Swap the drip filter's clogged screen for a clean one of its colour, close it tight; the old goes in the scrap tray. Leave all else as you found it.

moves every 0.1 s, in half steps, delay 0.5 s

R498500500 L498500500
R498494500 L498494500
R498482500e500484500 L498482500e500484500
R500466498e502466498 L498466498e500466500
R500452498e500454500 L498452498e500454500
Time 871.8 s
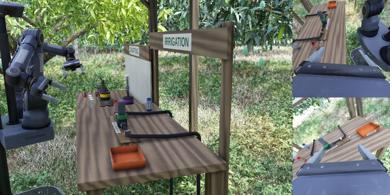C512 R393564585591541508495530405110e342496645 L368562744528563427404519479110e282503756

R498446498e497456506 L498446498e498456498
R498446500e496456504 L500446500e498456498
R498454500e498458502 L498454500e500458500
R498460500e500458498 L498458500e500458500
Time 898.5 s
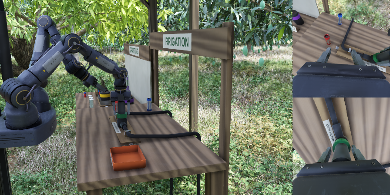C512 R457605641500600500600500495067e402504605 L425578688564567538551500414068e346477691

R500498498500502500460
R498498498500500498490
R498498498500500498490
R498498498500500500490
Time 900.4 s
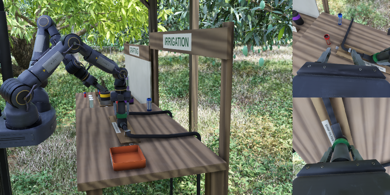C512 R458606641500600500599500513058e403505604 L425578688564567538551500414068e346477691

R492496499500378502500e529512463
R492496497500378502500
R492496497500376502500
R491496495498378502500
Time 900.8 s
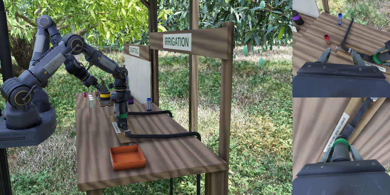C512 R458605641501600499554500584058e407505598 L425578688564567538551500414068e345477691

R491494495498378502500
R491494495498376502500
R493494493498376502500
R493494493498380500500
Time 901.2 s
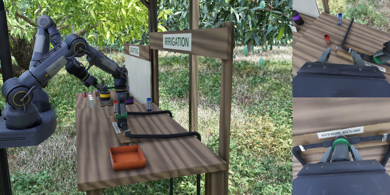C512 R458605642501600500469500595058e412506591 L425578688564567538551500414068e345477691

R495494492498380500500
R495494492498378500500
R495494492498378500500
R497494492498380500500
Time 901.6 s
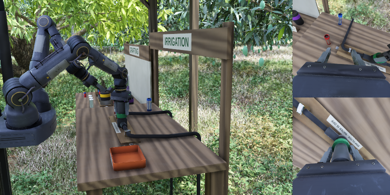C512 R458605642501600501407500537058e416509585 L425578688564567538551500414068e345477691

R497494494498380498500
R499494494498378498500
R499494494500378500500
R500494496500378500500e516526480
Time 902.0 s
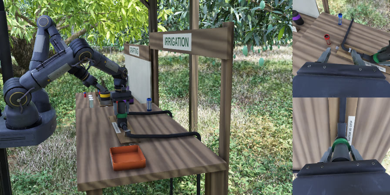C512 R457605642500600501412500453058e420513581 L425578688564567538551500414068e345477691

R500494496500380500500
R500494498500378500500
R498498498500386500500
R498498498500426500500
